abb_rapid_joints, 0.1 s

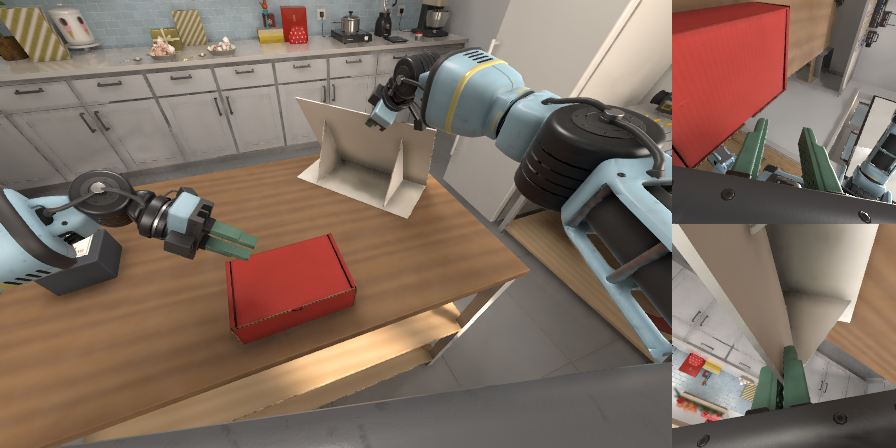R joints 113 16 -96 38 -87 46 -39, 802 -181 244, 68 22 -70, -69 53 -49, 3. L joints 93 55 -82 105 -45 55 -159, 440 118 188, -14 -86 -50, -8 -49 87, 32. Torso joints 473. Base. Head -7 46. Camera 148 -9 534, 69 -8 -72, -11 -99 0
T_ROB_R: MoveAbsJ [113.0,15.7,-96.1,37.8,-87.0,46.1,-38.8], vmax, fine, tool0;
T_ROB_R: g_MoveTo 2.8;
T_ROB_L: MoveAbsJ [93.5,55.5,-82.2,105.2,-44.8,55.1,-158.6], vmax, fine, tool0;
T_ROB_L: g_MoveTo 31.6;
Set_torso [472.9];
Set_base [0.0,0.0,0.0];
Set_head [-6.6,46.0];

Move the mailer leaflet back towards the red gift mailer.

T_ROB_R: MoveAbsJ [113.9,15.8,-96.2,38.6,-87.1,46.9,-37.9], vmax, fine, tool0;
T_ROB_R: g_MoveTo 0.5;
T_ROB_L: MoveAbsJ [93.5,55.6,-82.2,105.3,-44.8,55.0,-158.6], vmax, fine, tool0;
Set_base [0.0,0.1,0.0];
